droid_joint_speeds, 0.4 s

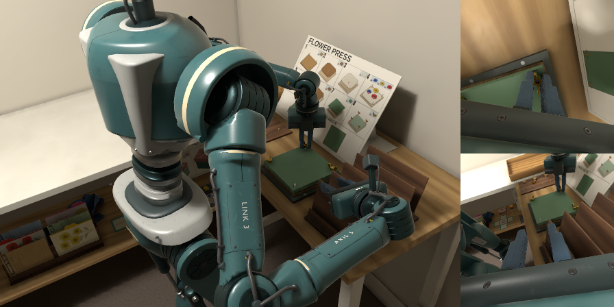R joints -39 34 33 120 -68 79 -83, 267 -278 184, 31 87 -38, 94 -33 1, 32. L joints 63 8 -88 68 -114 79 109, 479 3 49, 0 0 -100, 73 -68 0, 12. Torso joints 488. Base. Camera -291 -699 793, 45 66 -60, 79 -61 -9

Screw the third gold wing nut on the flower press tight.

[0.00, 0.00, 0.00, 0.00, 0.00, 0.00, 0.00, 0.71, 0.13, 0.00, -0.21, 0.00, 0.18, -0.13, -2.17, 1.00, 0.000, 0.000, 0.000, 0.000]
